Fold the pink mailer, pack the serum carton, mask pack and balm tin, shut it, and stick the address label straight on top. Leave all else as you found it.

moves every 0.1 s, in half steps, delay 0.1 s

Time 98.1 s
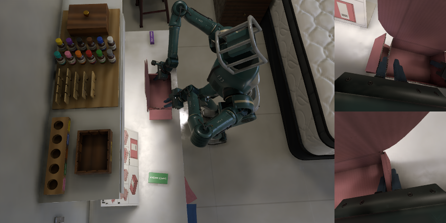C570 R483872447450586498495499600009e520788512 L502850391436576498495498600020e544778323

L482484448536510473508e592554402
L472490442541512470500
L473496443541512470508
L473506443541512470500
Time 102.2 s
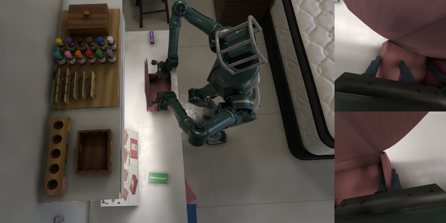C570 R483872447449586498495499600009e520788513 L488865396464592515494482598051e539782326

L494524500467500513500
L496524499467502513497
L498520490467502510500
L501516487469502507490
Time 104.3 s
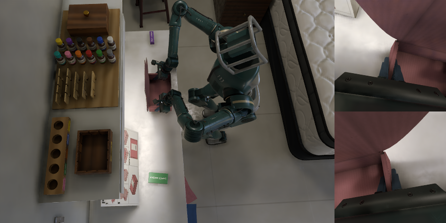C570 R483872447449586498495499600009e520788513 L488870391450587497494500600010e535784332

L500544500
L500540500497496497508e482532508
L500538500e483536504
L500540500497496500500e483538506
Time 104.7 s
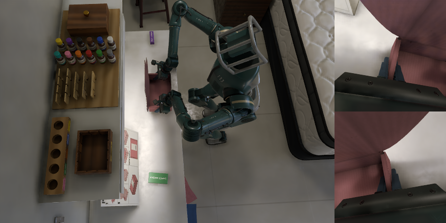C570 R483872447449586498495499600009e520788513 L487874391450586495494502600011e533787332

L497540500497498500508e486532506
L499542499496498502500
L496540499
hold
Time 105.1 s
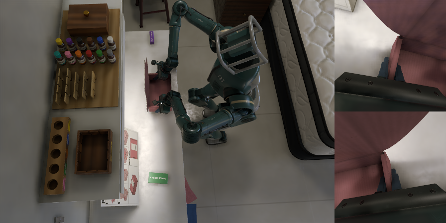C570 R483872447449586498495499600009e520788513 L488875391452588495493502600011e533790331

hold
hold
hold
hold
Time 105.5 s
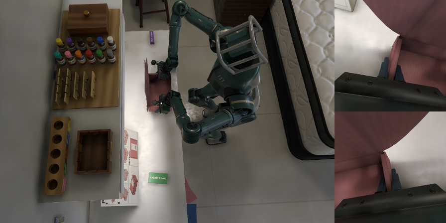C570 R483872447449586498495499600009e520789513 L488875391452588495493502600011e533790331

hold
hold
hold
hold
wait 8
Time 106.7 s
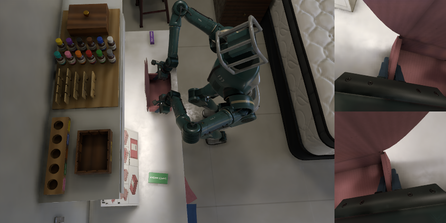C570 R483872447449586498495499600009e520788513 L488875391452588495493502600011e533790331

hold
hold
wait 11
L496522502497498506510
L496504502500500506514
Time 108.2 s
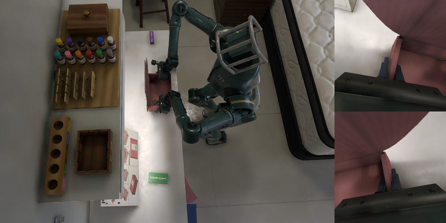C570 R483872447449586498495499600009e520788513 L488875391453588495493502600011e533790331

L494492503502500507500
L496484502502500507500
L499486499
hold
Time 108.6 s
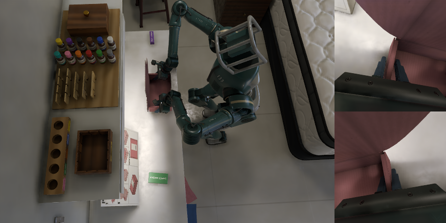C570 R483872447449586498495499600009e520788513 L487873392451587497494500600025e534790330

L499500499
hold
hold
hold
R503508500500498497513
